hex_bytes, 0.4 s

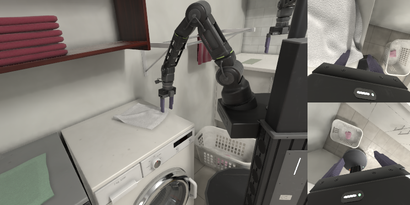R 777 234 1102, 0 100 0, 99 0 -11, 110. L 33 510 955, -10 100 -1, 77 8 63, 63. Camera 1377, -4 43 90, 99 10 0

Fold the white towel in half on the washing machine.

8008018008008008000007C67498188008008006CB
